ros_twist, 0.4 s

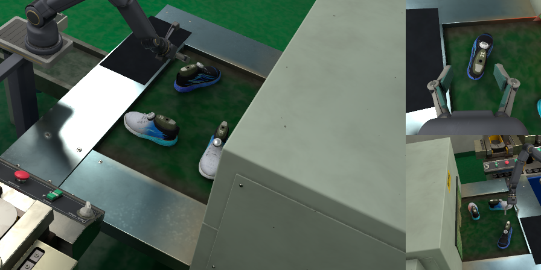R 521 275 175, 20 71 -68, 98 -15 12, 80. Camera 1126 -1209 1474, -19 66 -73, 89 43 15

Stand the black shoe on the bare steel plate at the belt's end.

twist: {linear: {x: 0.080, y: 0.089, z: -0.082}, angular: {x: 0.16, y: 0.20, z: -0.53}}
gripper: {position: 0.080}
